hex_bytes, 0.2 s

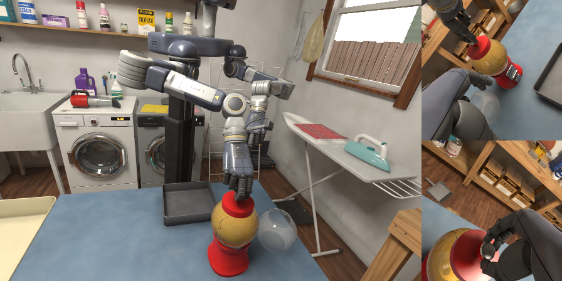R 112 375 471, -1 100 0, 15 0 -99, 20, tips 14 29 124, 24 66 126, 6 62 125, -10 40 59, -21 40 53. L 172 362 720, 0 100 0, 24 0 97, 96, tips 15 12 123, 23 -106 124, 6 -106 125, -10 -40 67, -21 -39 59. Base. Camera 1468, 4 43 90, 100 -9 0

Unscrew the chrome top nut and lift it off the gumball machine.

8097FC8077FE80A3BFF3280080080080080080080080080080280A7E37FE8037EE800800800800800800000800800800800800800800800800800800800800800800800800800
